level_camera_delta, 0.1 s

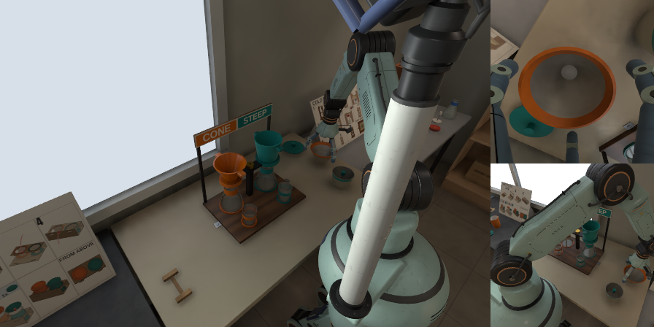R 355 758 1014, 0 100 0, -64 0 -77, 142, tips 0 -80 146, 69 40 147, -70 40 147. Base. Camera 841, 0 64 77, 100 0 0

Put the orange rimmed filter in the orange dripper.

R500500500500500500481t500512500i490494500m510494500 B500500500
